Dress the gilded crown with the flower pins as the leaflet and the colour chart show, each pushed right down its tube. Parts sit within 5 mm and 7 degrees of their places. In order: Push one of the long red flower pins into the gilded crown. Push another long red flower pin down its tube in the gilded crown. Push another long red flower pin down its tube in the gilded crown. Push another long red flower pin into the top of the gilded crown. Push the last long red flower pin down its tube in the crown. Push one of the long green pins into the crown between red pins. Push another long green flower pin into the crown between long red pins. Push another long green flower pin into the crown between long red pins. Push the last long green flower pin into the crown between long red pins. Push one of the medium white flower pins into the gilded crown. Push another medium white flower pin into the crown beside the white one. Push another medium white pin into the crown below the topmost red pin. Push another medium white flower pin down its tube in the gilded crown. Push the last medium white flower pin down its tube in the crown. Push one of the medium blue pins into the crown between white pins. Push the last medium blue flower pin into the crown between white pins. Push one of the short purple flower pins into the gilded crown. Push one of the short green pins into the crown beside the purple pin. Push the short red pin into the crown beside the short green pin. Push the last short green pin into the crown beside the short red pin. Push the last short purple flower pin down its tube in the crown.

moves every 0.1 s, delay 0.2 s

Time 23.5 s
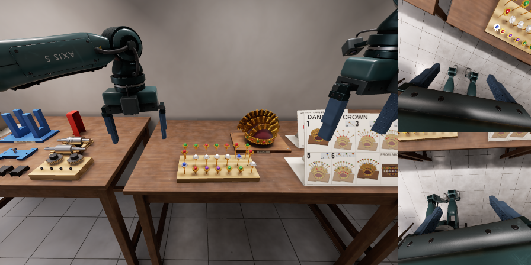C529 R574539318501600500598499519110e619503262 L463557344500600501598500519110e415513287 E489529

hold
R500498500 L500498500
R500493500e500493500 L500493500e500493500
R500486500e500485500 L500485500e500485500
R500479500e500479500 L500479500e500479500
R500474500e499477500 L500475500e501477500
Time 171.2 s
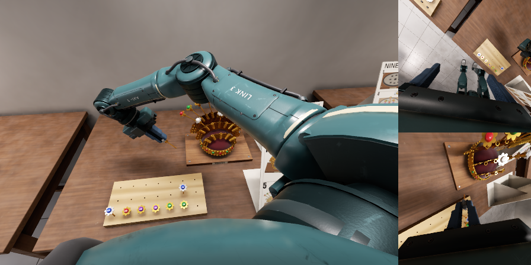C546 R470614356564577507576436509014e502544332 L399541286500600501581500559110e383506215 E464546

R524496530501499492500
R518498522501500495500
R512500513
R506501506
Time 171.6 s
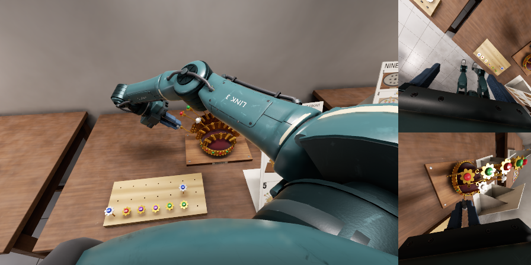C546 R482611371576565508564424507014e500548331 L399541286500600501581500558110e383506215 E464546

R503500502
hold
R500500500
hold
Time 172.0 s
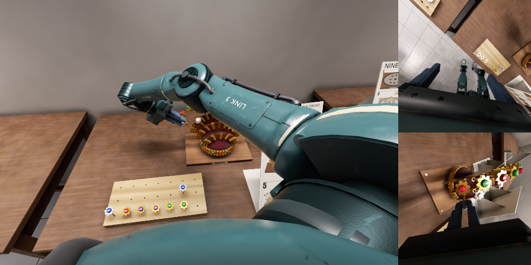C546 R485611375577563508563423507014e501549331 L399541286500600501581500558110e383506215 E464546

hold
hold
R502501500500500498500
R504502500500500496500
R505504500
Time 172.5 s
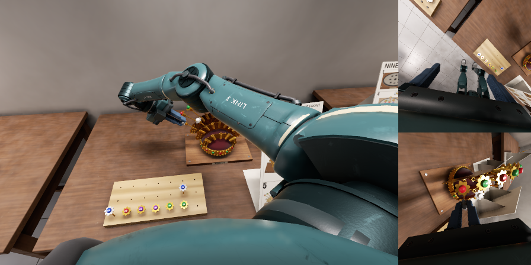C546 R486611375577563508563422507014e501549331 L399541286500600501581500559110e383506215 E464546

R506505501
R508507501500500498500
R509509501500500496500
R509511501501500496500
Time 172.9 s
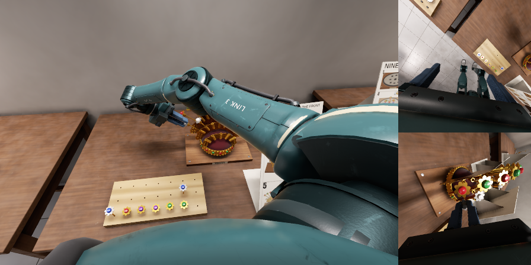C546 R488613375579560508560420507014e501551331 L399541286500600501581500559110e383506215 E464546

R509510501501500496500
R507507501
R504504500
hold
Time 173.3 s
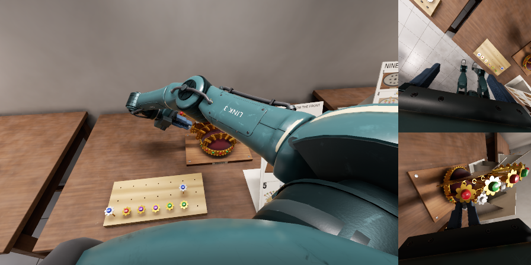C546 R492617375583556508555417506014e501555330 L399541286500600501581500559110e383506215 E464546

hold
hold
R502502501500500500510
R503502501500500500507
hold
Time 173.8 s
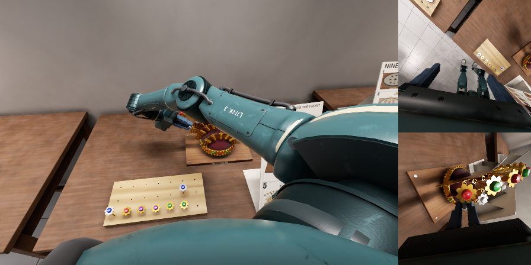C546 R492617375583555509555417506014e501556330 L399541286500600501581500558110e383506215 E464546

hold
R500499500
R495496500
R489493494500501501500
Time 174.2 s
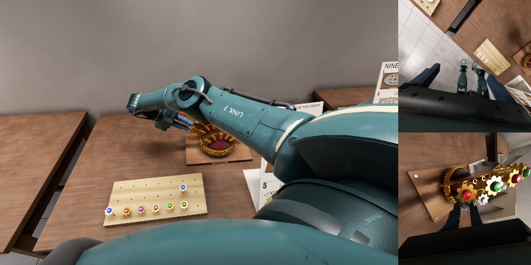C546 R492618376583556509555417506021e502555330 L399541286500600501581500559110e383506215 E464546

R483492484501503503500
R483493474502506507500
R487497466503509512500
R491499464504511515500e528470521
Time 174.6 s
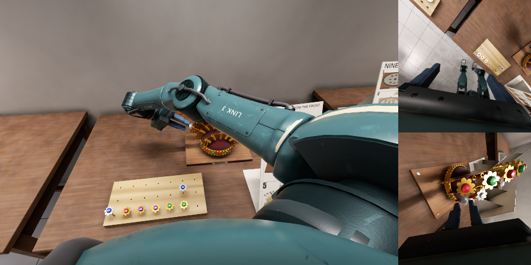C546 R488615372582557508557418504021e500554329 L399541286500600501581500559110e383506215 E464546

R494500466504512515500
R496501471504512515500
R497503475504512516500
R499504477503512516500
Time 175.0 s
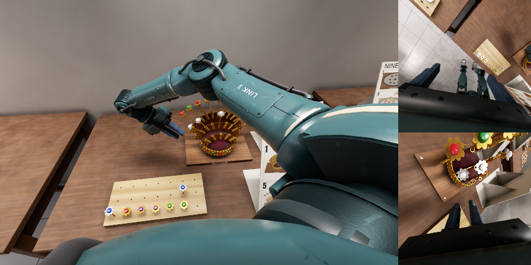C546 R483615359570571501571430491021e509543337 L399541286500600501581500558110e382506215 E464546

R500504479503512515500
R501505480504512515500
R501506481504512515500
R503508480504512516500
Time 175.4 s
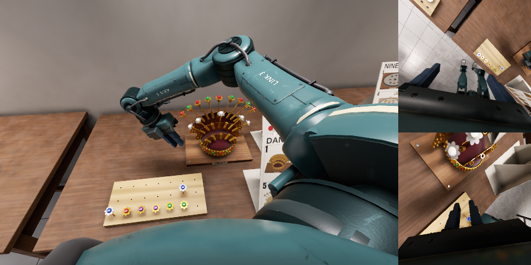C546 R483617349551586496583449475021e523538342 L399541286500600501581500559110e383506215 E464546

R503509480504512516500
R504511477504511515500
R504513474504511515500
R504515472503511514500
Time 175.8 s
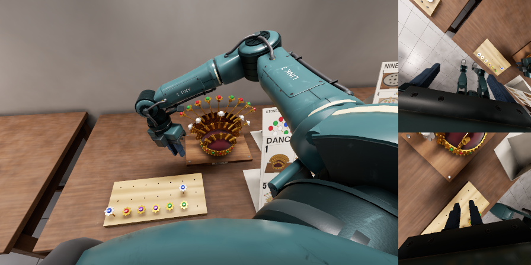C546 R484620340529596496586472458021e537537345 L399541286500600501581500559110e383506215 E464546

R505517469503510513500
R504517471503508510500
R503514477502506507500
R502511485500503504500
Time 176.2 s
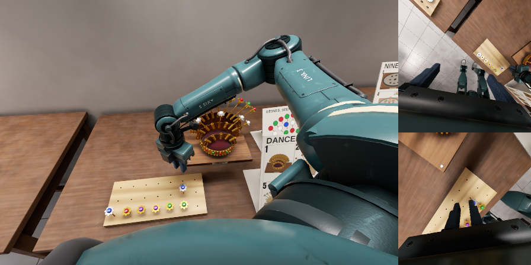C546 R486627329508600498583493444021e548540345 L399541286500600501581500559110e383506215 E464546

R501506493500501502500
R500503498
hold
hold
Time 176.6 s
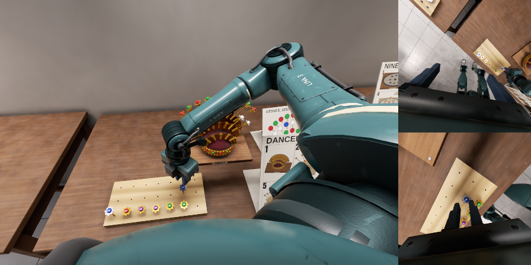C546 R486632322500600500580500440021e550543345 L399541286500600501581500559110e383506215 E464546

R500500500
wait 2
R501510498
R502519496
R502520497e495508500
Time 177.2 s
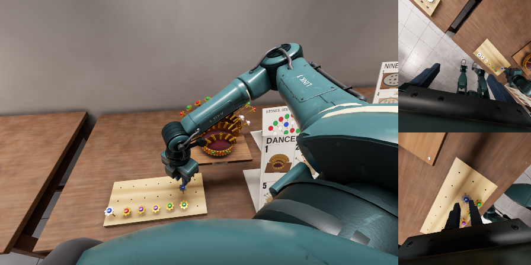C546 R486632322500600500580500440021e550543345 L399541286500600501581500559110e383506215 E464546

R501515499
R499510500
R500507500
hold
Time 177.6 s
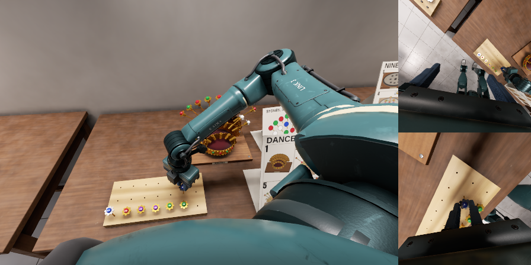C546 R487639320500600500580500440021e548546345 L399541286500600501581500559110e383506215 E464546

hold
R501501499500501500479
hold
hold
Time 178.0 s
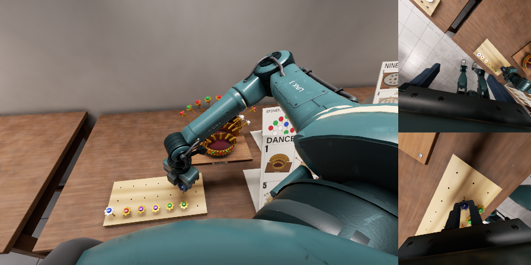C546 R487640321500600500580500440021e547547345 L399541286500600501581500558110e383506215 E464546

hold
hold
R501496500
R501490500
R500479500
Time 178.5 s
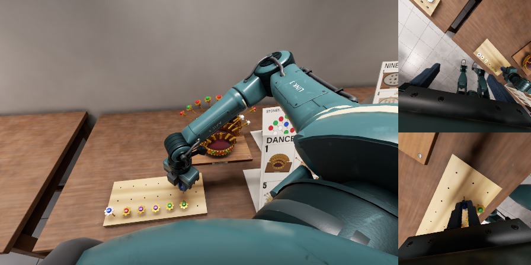C546 R487640320500600501579500439014e547547345 L399541286500600501581500558110e383506215 E464546

R501471502
R510468513500500501500
R520470526500500502500
R527471532499500503500
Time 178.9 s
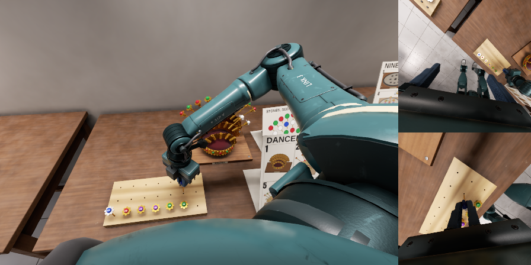C546 R488631321500600500579501439014e550543345 L399541286500600501581500559110e383506215 E464546

R528472532499500504500e548483487
R528472530500500504500e548488483
R528471529500500505500e548493479
R529470527499500506500
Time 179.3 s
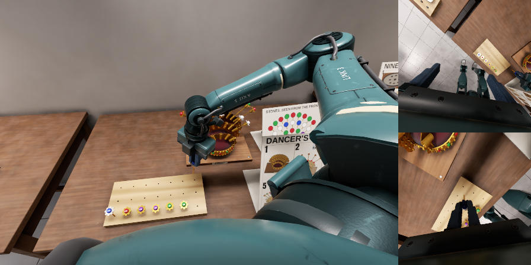C546 R499619334495600499579504439014e569537341 L399542286500600501581500558110e382507215 E464546

R528469527500501507500
R529472529500501507500
R529475531499501507500
R529479535499501507500
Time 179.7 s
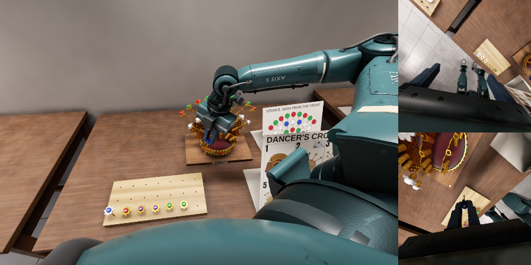C546 R511605346485599499578511438014e589534331 L399540286500600501581500558110e383506215 E464546

R529485538500500506500
R529488541500500505500
R527490541500500504500
R525493539
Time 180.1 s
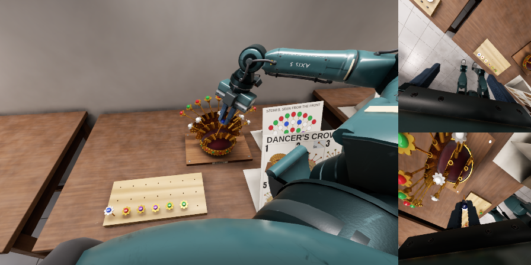C546 R524597361475597497576517438014e600537322 L399540286500600501581500558110e383506215 E464546

R522496536501501502500
R517499527
R512500519
R505501511
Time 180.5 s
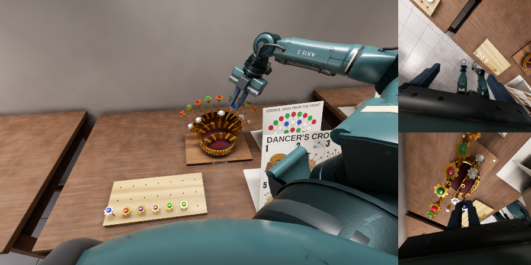C546 R534594376471596497575520437014e600537322 L399540286500600501581500559110e383506215 E464546

R501501505
hold
hold
hold
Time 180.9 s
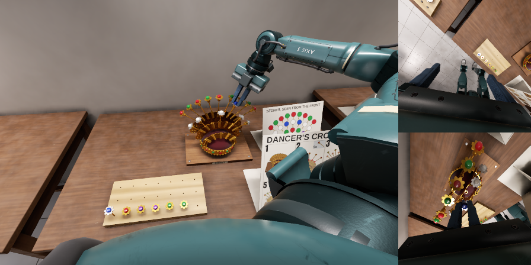C546 R536594381471596497575520437014e599537323 L399540286500600501581500559110e383506215 E464546

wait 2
R501505498499499499500
R502510496499499498500
R500510497499500498500e497498502
R499508499e497497502
R498507500
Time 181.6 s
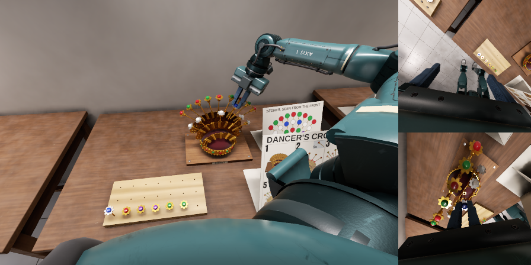C546 R537597379473596496576518437014e599537323 L399540286500600501581500558110e383506215 E464546

R498507500
R499509500500500502500
R499512500500500504500
R499513500500500504500
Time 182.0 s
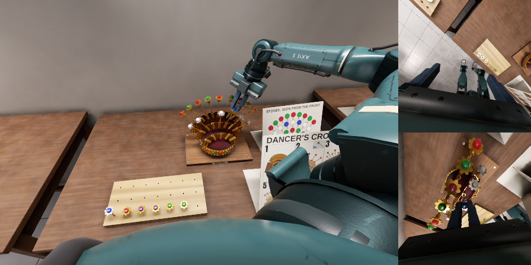C546 R536600379473596496576518437014e598537324 L399541286500600501581500559110e383506215 E464546

R499511500500500504500
R499509500
R499506500
hold
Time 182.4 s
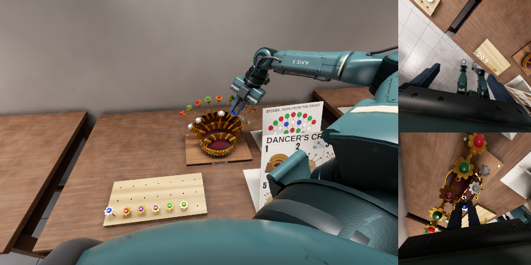C546 R536605379468595495575522437014e598538323 L399541286500600501581500559110e383506215 E464546

hold
hold
R500503500499500500510
R500503500499500500507
hold
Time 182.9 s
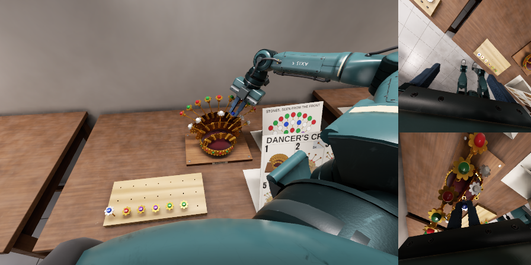C546 R535606380467594496575523437014e598538324 L399541286500600501581500559110e383506215 E464546

hold
R500499500
R502494500
R499489496
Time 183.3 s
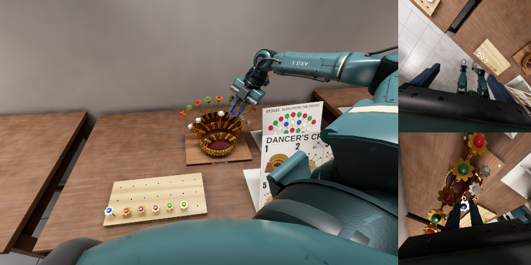C546 R535606380467594495574523437021e598538324 L399541286500600501581500559110e383506215 E464546

R492487488501499499500
R481490478501497499500
R469496468501496498500
R462501462500495498500
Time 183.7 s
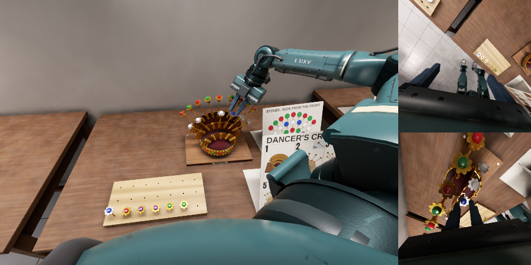C546 R534602377468595495575522438021e599538322 L399541286500600501581500559110e383506215 E464546

R459503460501493498500
R459505461501492498500e484493514 Le500500499
R458506462501492497500
R459507464502491497500
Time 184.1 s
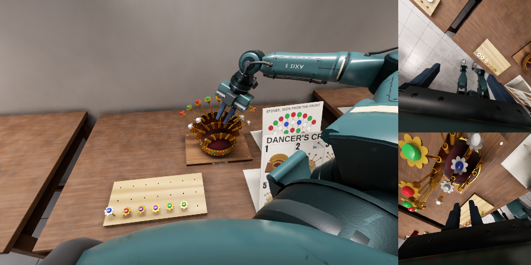C546 R520602363471596494580521444021e598537324 L399541286500600501581500559110e383506215 E464546

R459509465502490497500
R458511467502489496500
R456513468502487495500e448492526
R456516470503485495500e443493523
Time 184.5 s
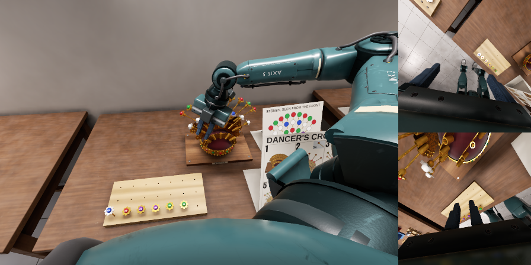C546 R502605347476597494588519456021e586534333 L399541286500600501581500558110e383506215 E464546

R456517473503485495500e438497519
R456518475503485495500
R455519476503485495500
R455519475503487496500
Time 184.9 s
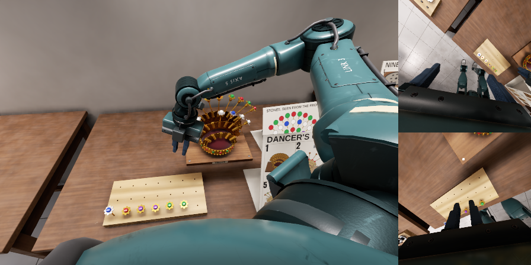C546 R483611334486599494596513475021e562531343 L399540286500600501581500558110e383506215 E464546

R455517474503488496500
R455516473503490497500
R455516471502491498500e440511486
R456515471501492498500e445510483
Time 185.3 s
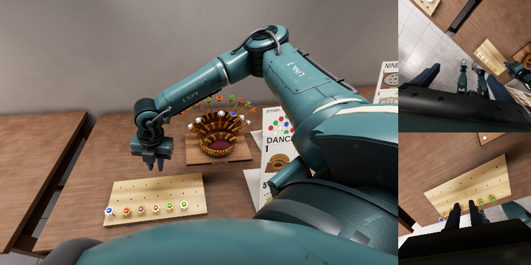C546 R464619324494600497600506495021e534535344 L399541286500600501581500559110e383506215 E464546

R457514471501493498500
R458513470502495498500
R461512472502496499500
R469510477501496500500
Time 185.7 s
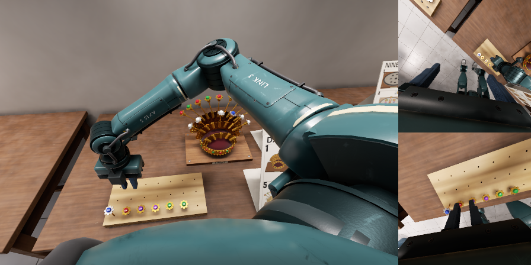C546 R445626312498600498600502508021e510540337 L399540286500600501581500558110e383506215 E464546

R478508483500497500500
R486506490
R493504495
hold
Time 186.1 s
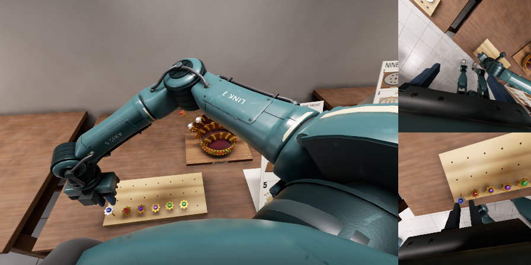C546 R431630301500600500599500513021e495545327 L399540286500600501581500558110e383506215 E464546

R500501500
hold
R500500500
hold
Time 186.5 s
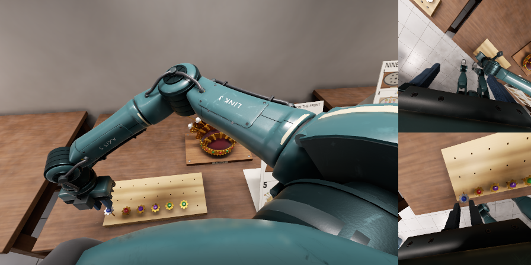C546 R429631300500600500599500513021e494547326 L399540286500600501581500558110e383506215 E464546

hold
R499510501
R498519501
R499519501
R500514501
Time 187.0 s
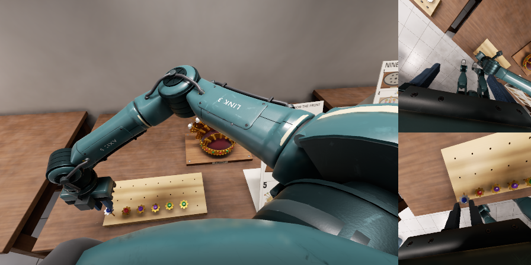C546 R429634300500600500599500513021e493547325 L399540286500600501581500559110e383506215 E464546

R500510500
R500508500
hold
hold
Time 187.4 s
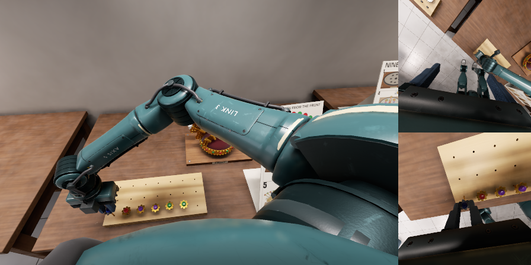C546 R429639300500600500599500513021e493552324 L399540286500600501581500559110e383506215 E464546

hold
R501502499500500499479
hold
R501502499
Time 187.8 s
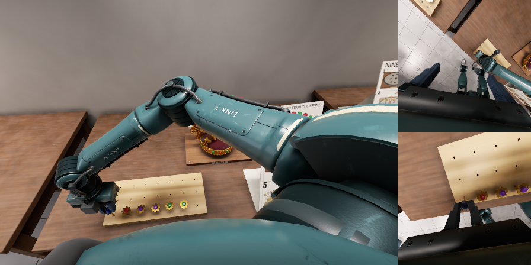C546 R428640301500600500599500513021e493552324 L399540286500600501581500559110e383506215 E464546

R501502500500500500500
R501501500
R501496500
R501489500
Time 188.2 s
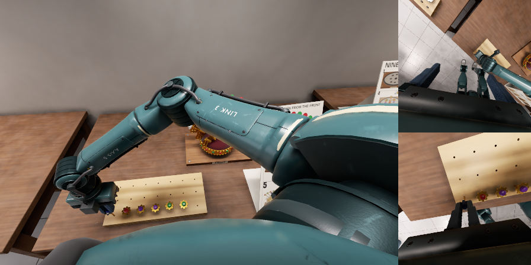C546 R428640300500600500599500513014e492552323 L399540286500600501581500559110e383506215 E464546

R500478500
R502471503
R513470516500500499500
R524473529500500498500
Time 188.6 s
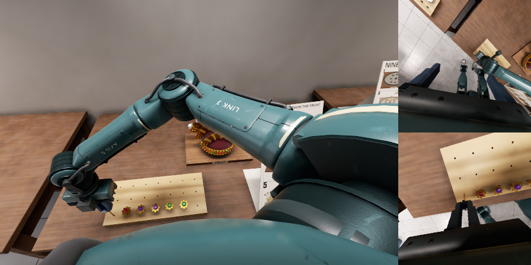C546 R429633300500600500599500513014e493549325 L399540286500600501581500559110e383506215 E464546

R531476535500500498500
R534479535500500497500
R536480534500500496500e534480519 Le499500500
R537480534500500496500
